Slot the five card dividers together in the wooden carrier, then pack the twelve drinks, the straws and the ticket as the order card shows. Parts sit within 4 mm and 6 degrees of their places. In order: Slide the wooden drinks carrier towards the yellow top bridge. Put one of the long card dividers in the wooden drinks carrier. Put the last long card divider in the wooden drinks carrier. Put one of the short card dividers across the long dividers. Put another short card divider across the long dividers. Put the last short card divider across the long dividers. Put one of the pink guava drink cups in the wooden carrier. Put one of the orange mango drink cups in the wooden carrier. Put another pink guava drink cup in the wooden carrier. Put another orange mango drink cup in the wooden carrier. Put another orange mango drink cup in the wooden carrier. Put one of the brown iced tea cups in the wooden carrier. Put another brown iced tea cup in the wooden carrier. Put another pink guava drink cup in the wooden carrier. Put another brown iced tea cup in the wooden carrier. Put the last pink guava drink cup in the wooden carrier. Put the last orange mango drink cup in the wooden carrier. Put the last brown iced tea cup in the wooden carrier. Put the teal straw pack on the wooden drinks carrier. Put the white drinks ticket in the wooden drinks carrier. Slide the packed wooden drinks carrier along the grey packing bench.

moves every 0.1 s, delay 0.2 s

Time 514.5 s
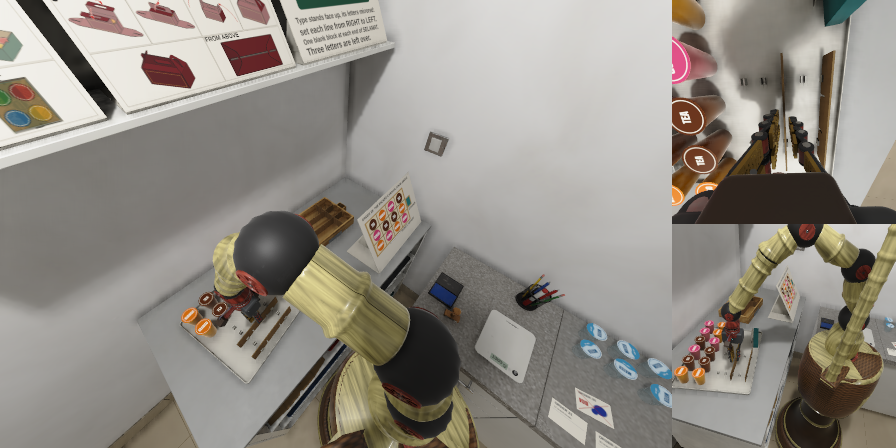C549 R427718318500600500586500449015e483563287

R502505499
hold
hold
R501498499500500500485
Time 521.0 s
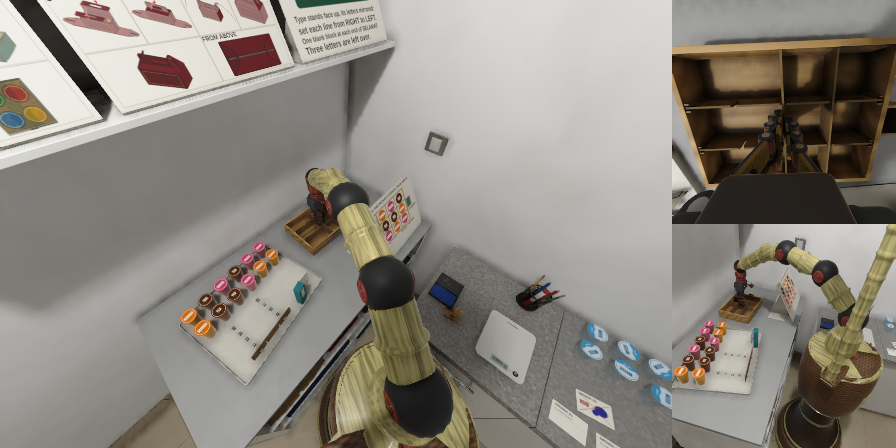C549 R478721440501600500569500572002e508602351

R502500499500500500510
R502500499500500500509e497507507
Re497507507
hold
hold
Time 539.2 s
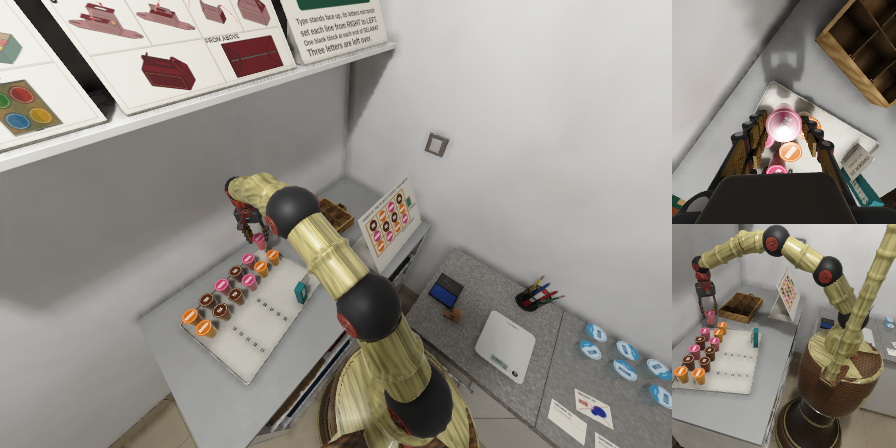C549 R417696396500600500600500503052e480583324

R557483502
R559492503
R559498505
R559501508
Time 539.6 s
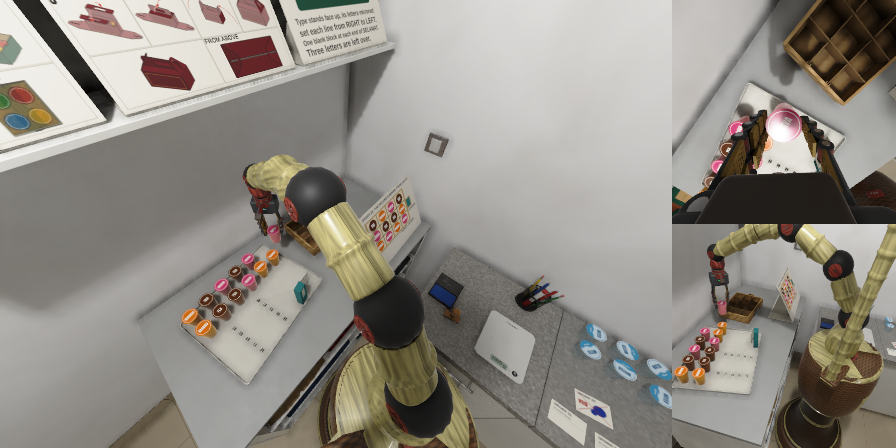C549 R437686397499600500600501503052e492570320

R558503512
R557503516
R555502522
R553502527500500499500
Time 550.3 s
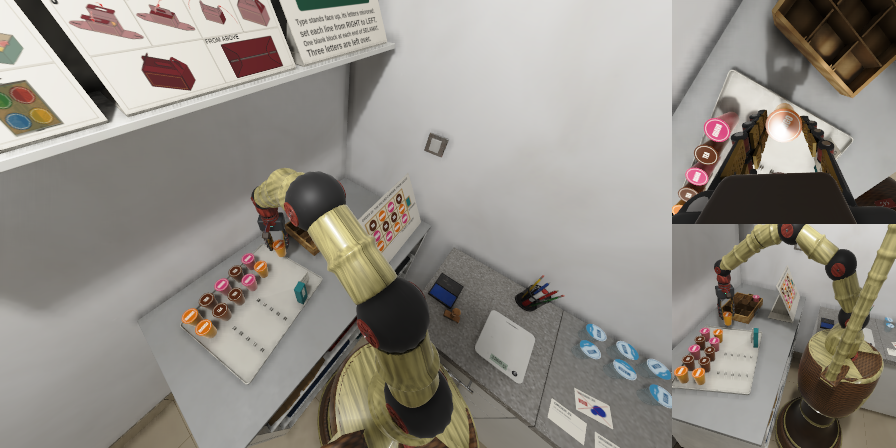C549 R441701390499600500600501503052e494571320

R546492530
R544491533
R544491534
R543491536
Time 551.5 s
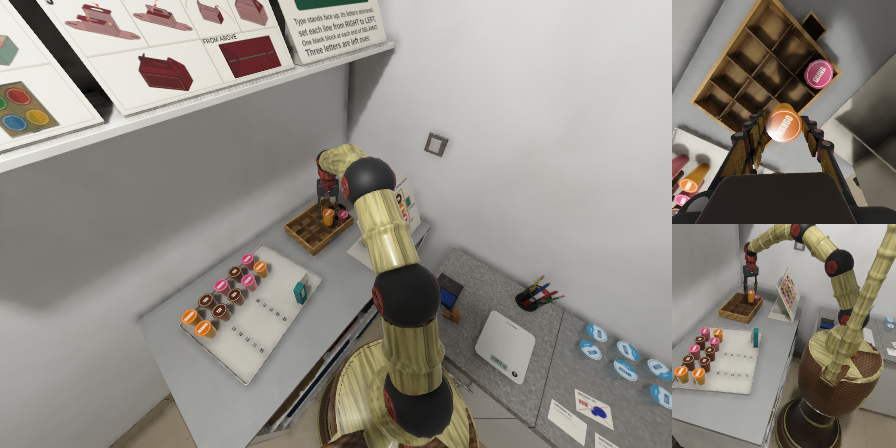C549 R492693430499600499600501503052e518577339

R503499501
hold
hold
hold
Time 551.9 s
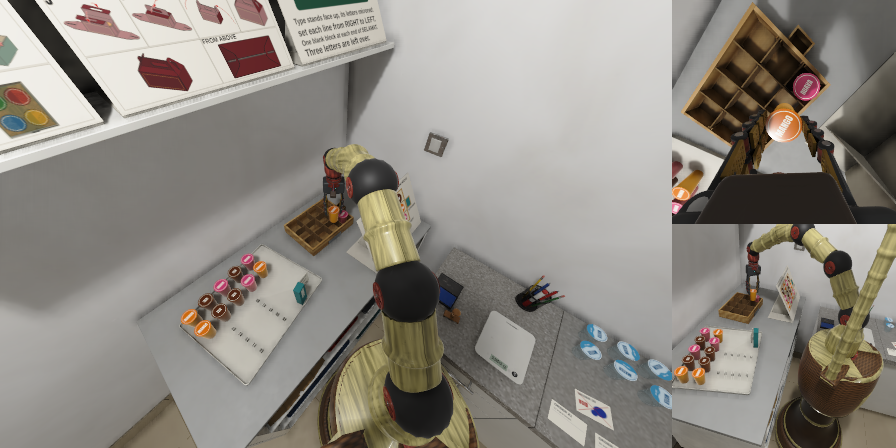C549 R497695435499600499600501502052e520579341

hold
R500498499
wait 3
R500506498
R500514498
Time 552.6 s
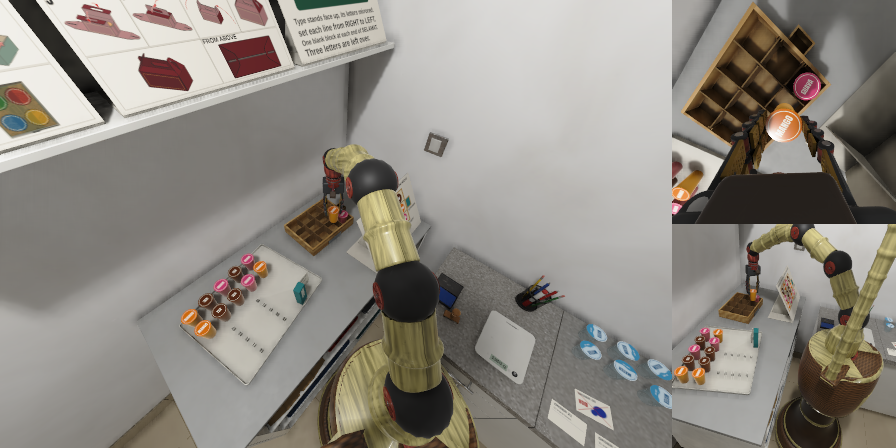C549 R496695435499600499600501502052e520579341

R500523498
R500526500500500500500
R501531499
R501532498
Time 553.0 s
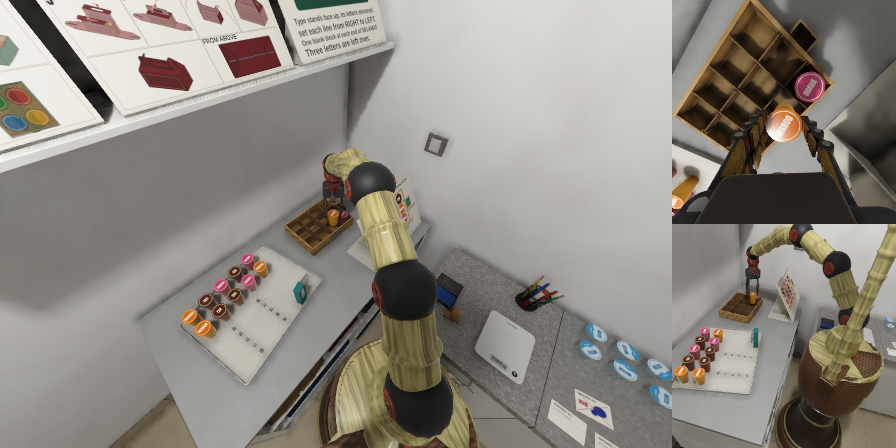C549 R496702435499600499600501502052e519582343

R501525498
R501516498501500500513
R501505499
hold
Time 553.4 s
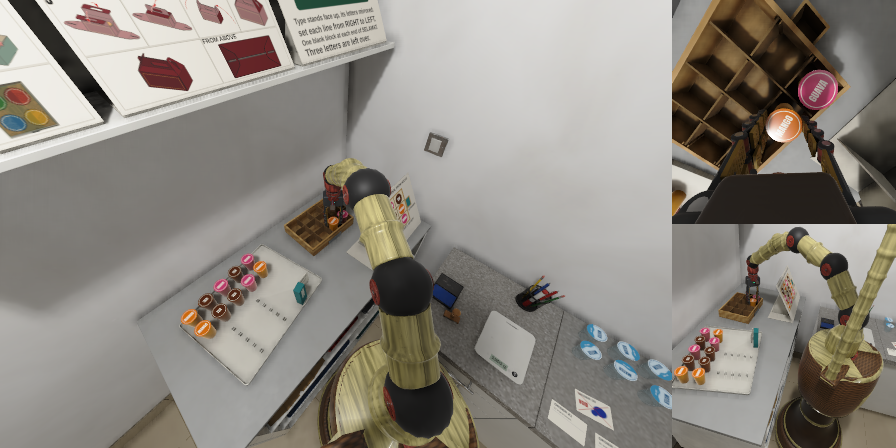C549 R496714434499600499600501502052e518589346

hold
hold
hold
hold
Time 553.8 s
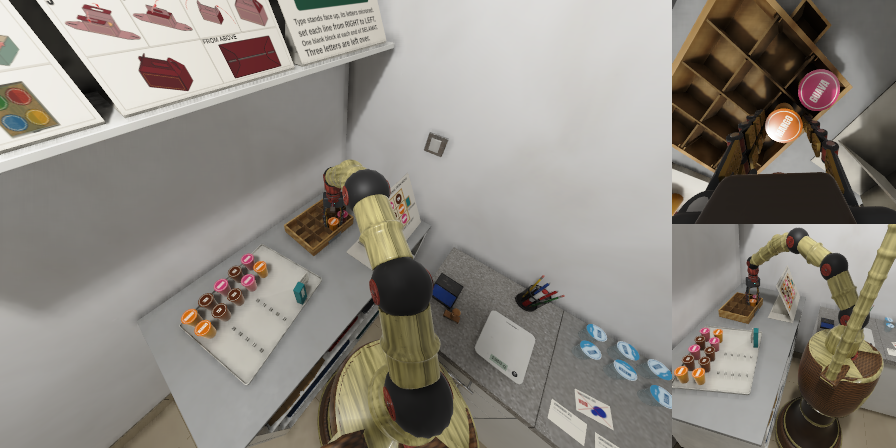C549 R496715434500600499600500502064e518590347

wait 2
R500490499
R499480498
R495465496
R489456492
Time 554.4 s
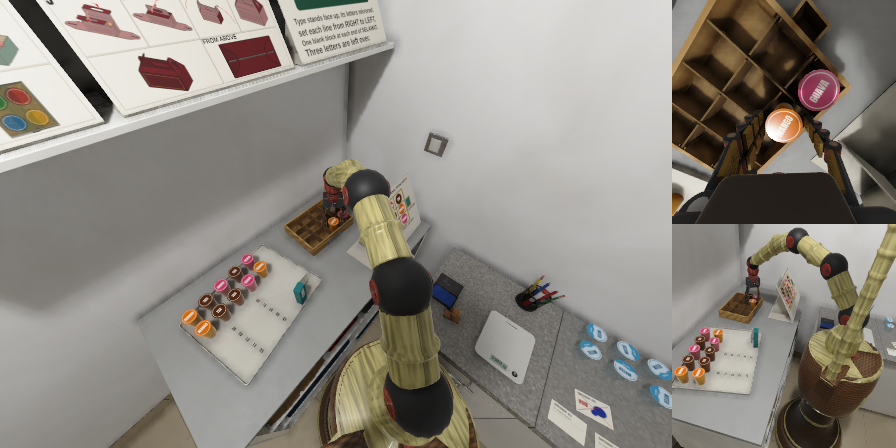C549 R496715434500600499600500502065e518589346

R478454486
R467460479
R457474474
R452485472
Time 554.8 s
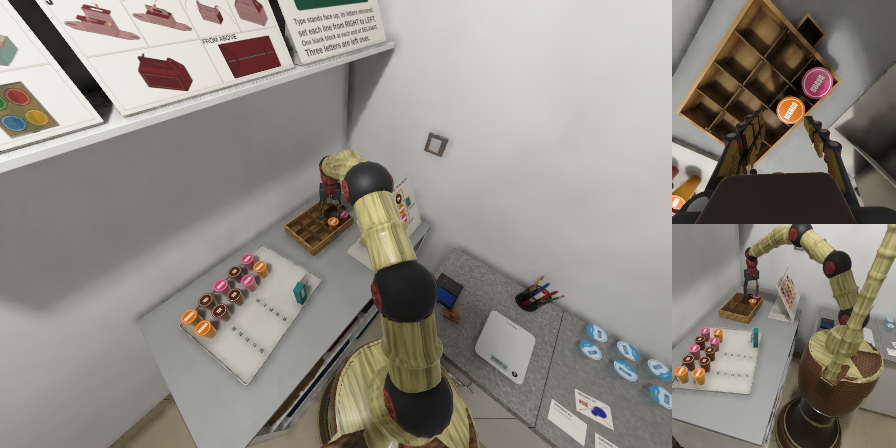C549 R491699431499600500600501502065e517580340

R451497471
R451502471
R452506470
R452507471
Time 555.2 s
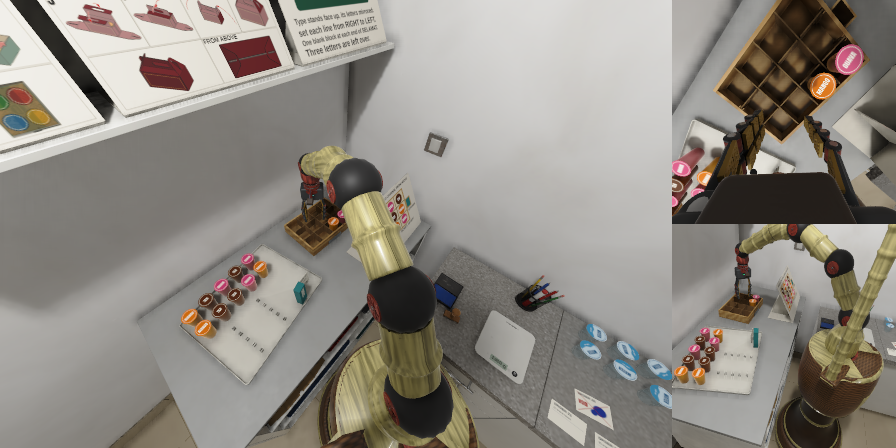C549 R473692421500600500600500502065e509574333

R452507471
R452508471
R452508471
R452509471
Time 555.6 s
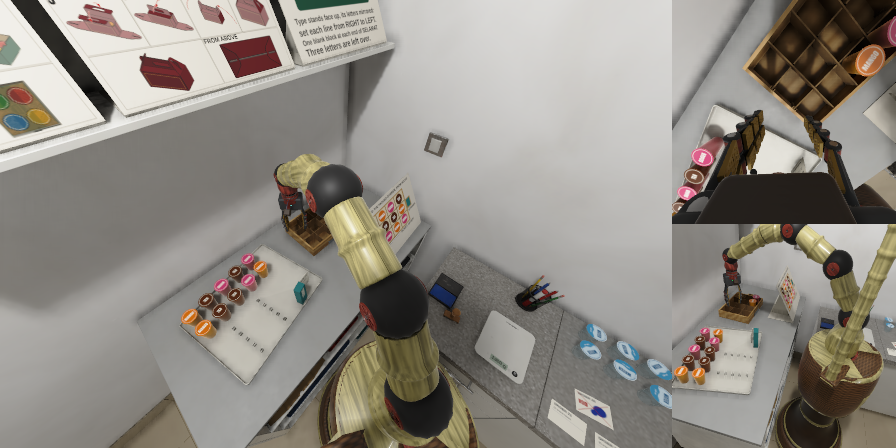C549 R450696408500600500600500502065e496575327

R452509470
R452509470
R452508471
R452509472
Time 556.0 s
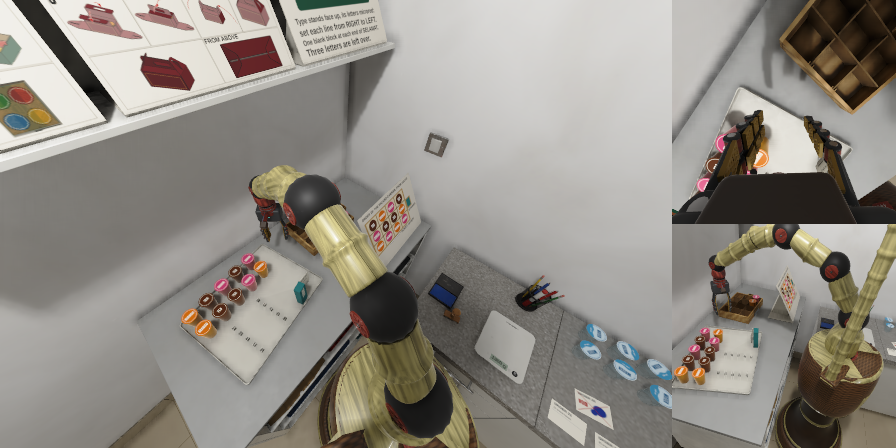C549 R430701396501600500600499502065e486579323

R455511473
R459511475
R470510481
R481508487
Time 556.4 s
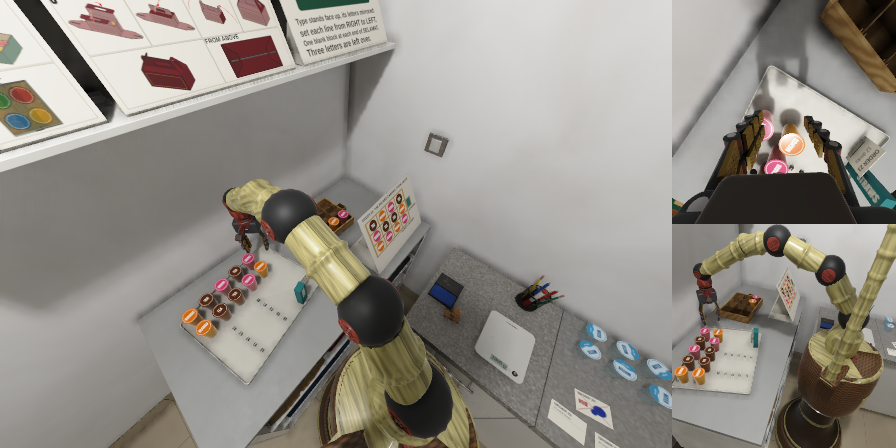C549 R413705386501600500600499502065e478583320

R493505494
hold
hold
hold
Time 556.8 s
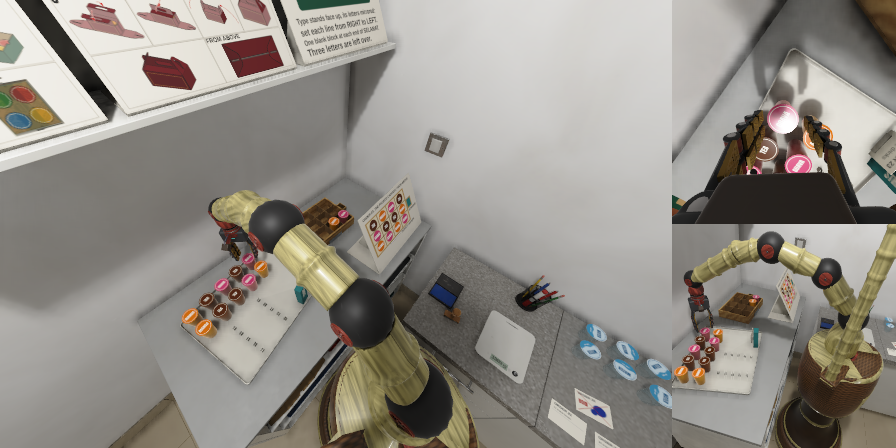C549 R403709380501600500600499502065e472587318

hold
hold
R501505498
R501512498501500500500
R501516498
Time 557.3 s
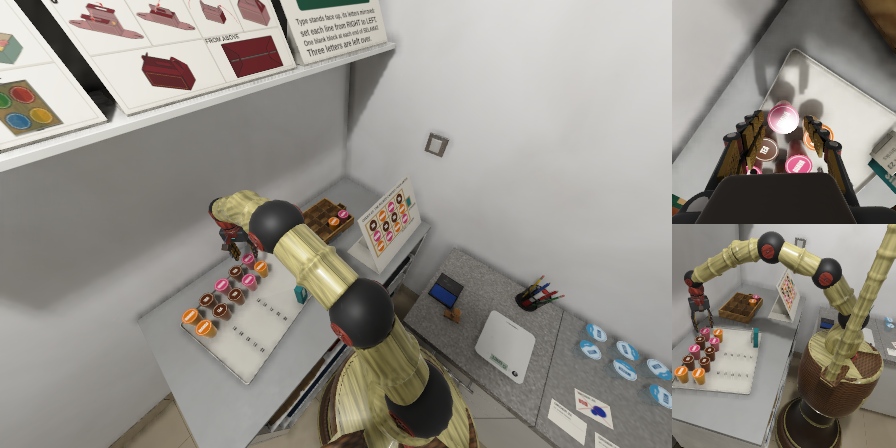C549 R403709380500600500600500502065e472587318

R500514499
R501509499
hold
hold
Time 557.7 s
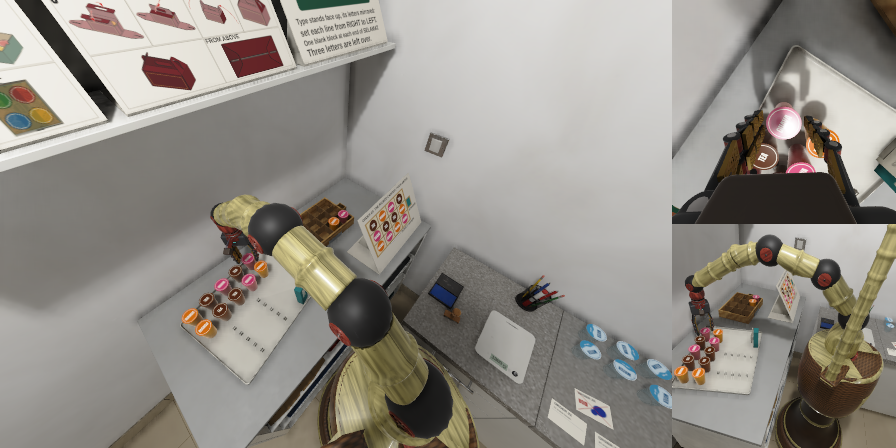C549 R403715380500600500600500502065e471591319

R502497499500500500478
hold
R501498500
hold
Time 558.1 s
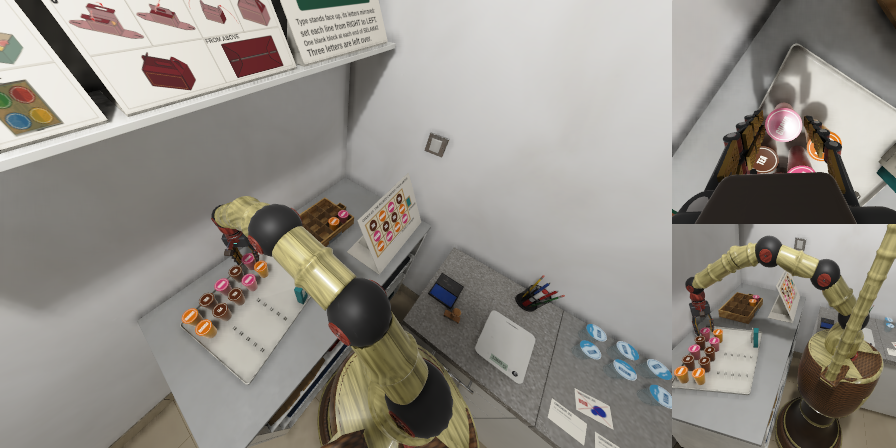C549 R403716380500600500600500502065e471591319

hold
hold
hold
hold
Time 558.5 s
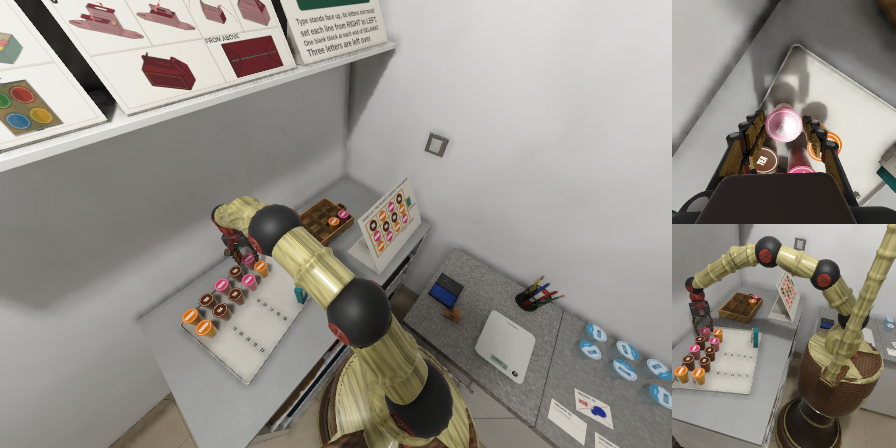C549 R403716380500600500600500502057e471591319

hold
hold
hold
hold
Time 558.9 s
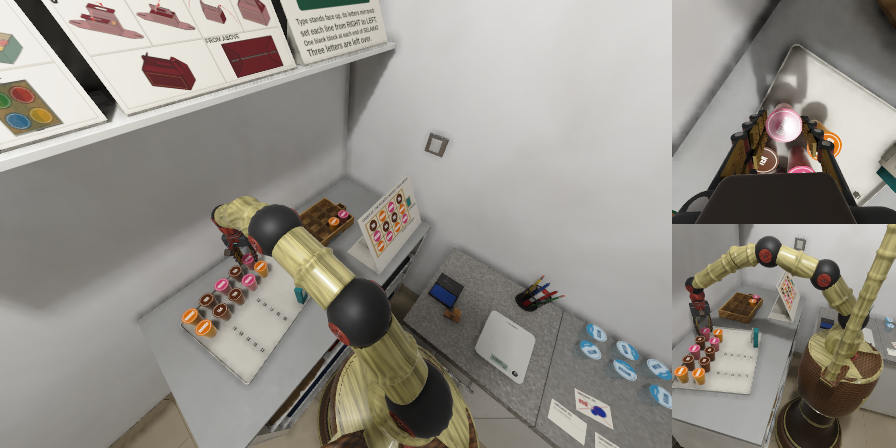C549 R403716380500600500600500502052e471591319

hold
hold
R502497499
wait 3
R502489499
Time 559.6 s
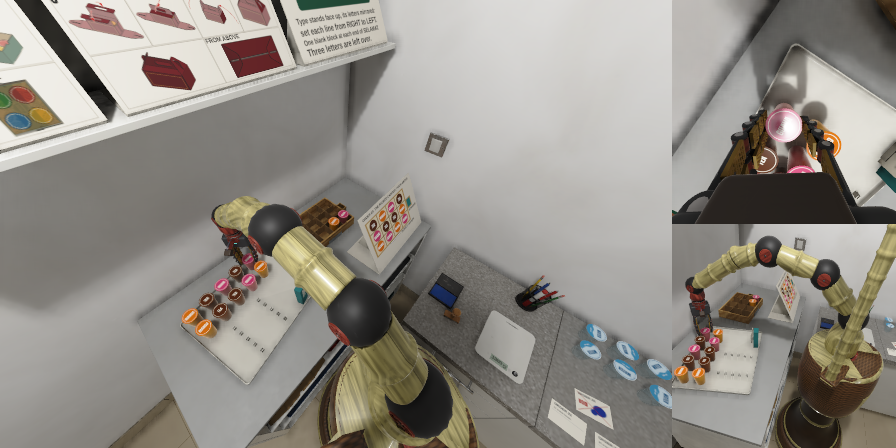C549 R403716380500600500600500502052e471591319

R503479500
R511466505
R523460509
R536463516
R545472521
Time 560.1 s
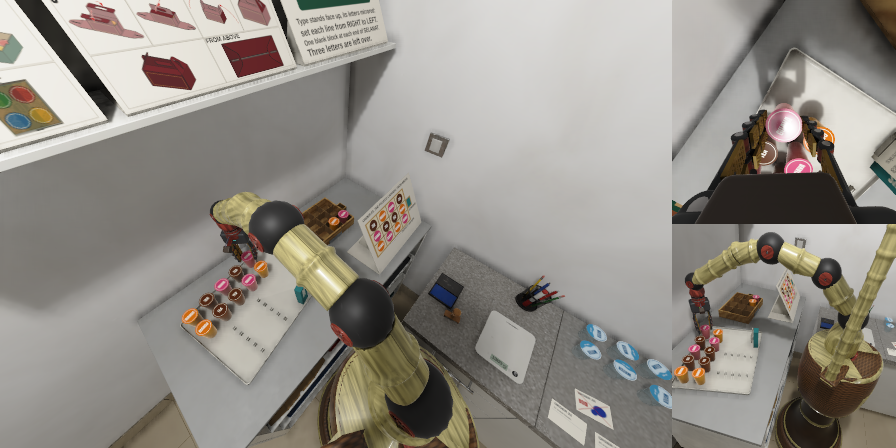C549 R406707381500600501600500503052e476583318

R551482525
R553486526
R554490526
R554492526
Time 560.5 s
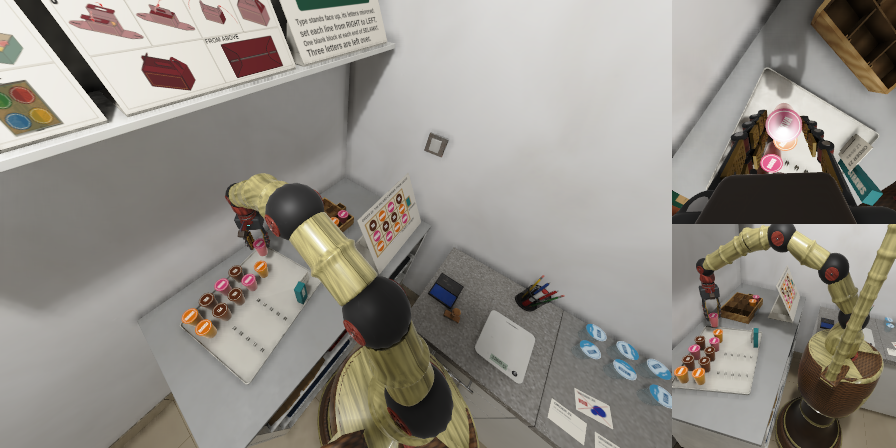C549 R421698389500600500600500503052e484577320

R553493526
R554494525
R553494526
R554494526
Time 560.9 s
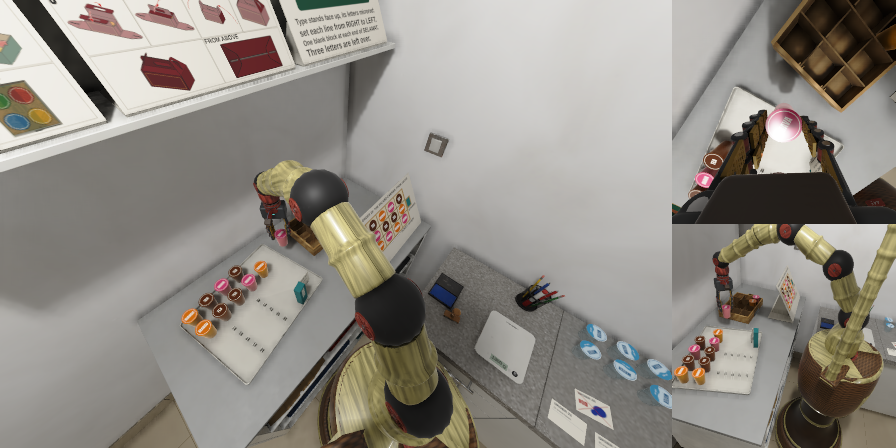C549 R442695400500600500600500502052e495573324

R554495526500500499500
R553495526
R551497525
R547499522
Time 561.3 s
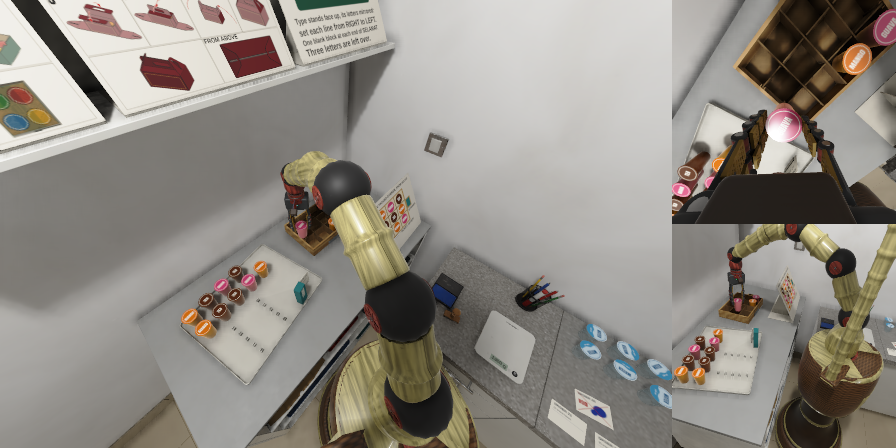C549 R464694411500600500600500502052e505571328

R536501516
R524502511
R512501505
hold
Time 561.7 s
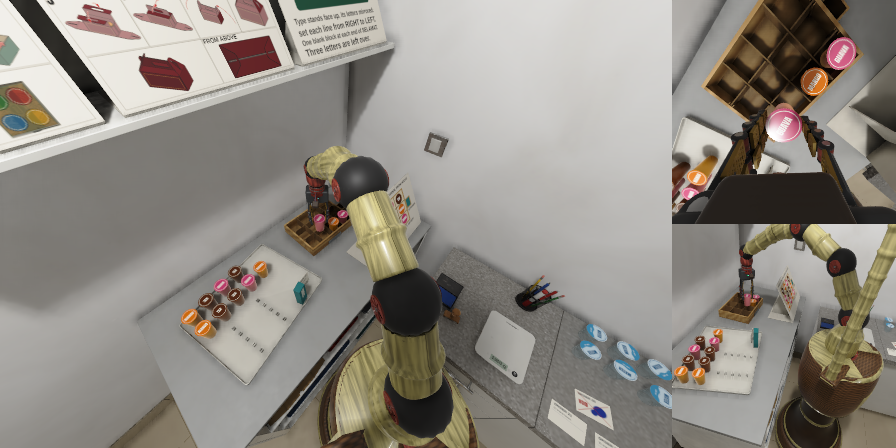C549 R483694421500600499600500502052e514573333

R500498498
hold
hold
hold
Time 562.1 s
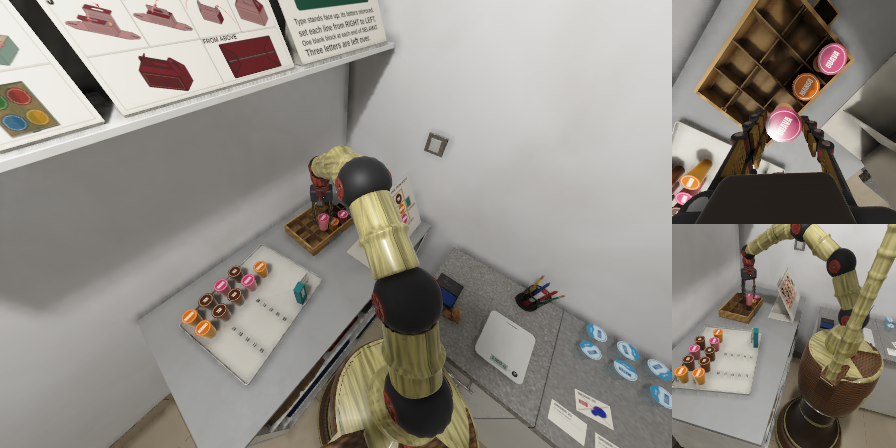C549 R485695422500600500600500502052e514573334

R501506499
R501514499
R502523498499500500500
R501527499
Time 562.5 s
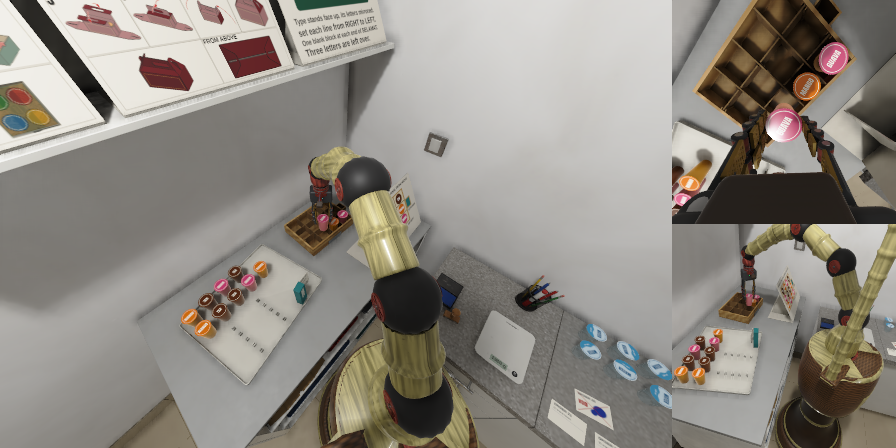C549 R484698422501600500600499502052e514575335

R501531499
R501531499
R501524499
R501516499501500500513
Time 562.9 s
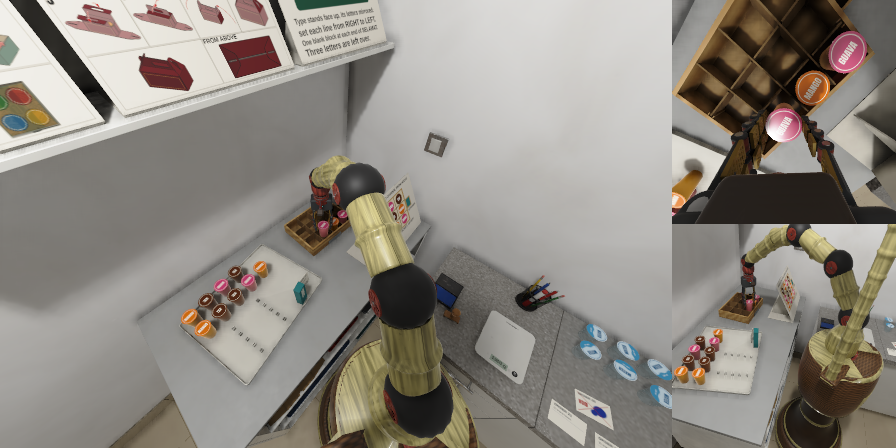C549 R485711422501600499600499502052e512581339

R501506499
hold
R502501499
hold
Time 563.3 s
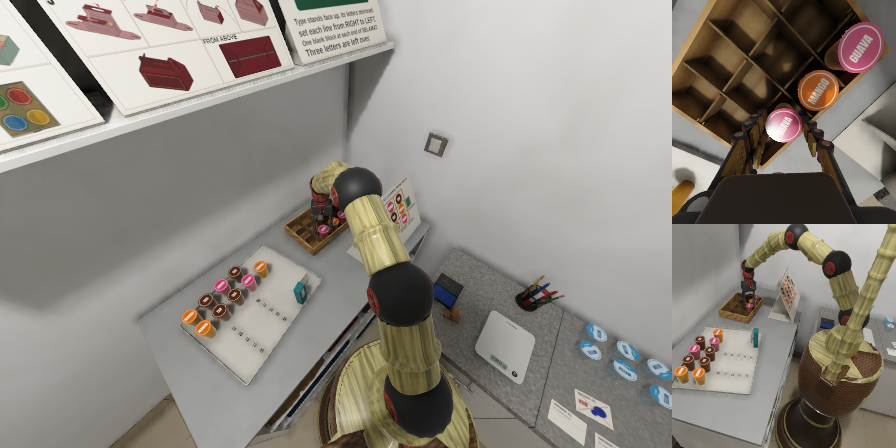C549 R484715422501600500600499502052e512584340

hold
hold
hold
R501490499
R500480498
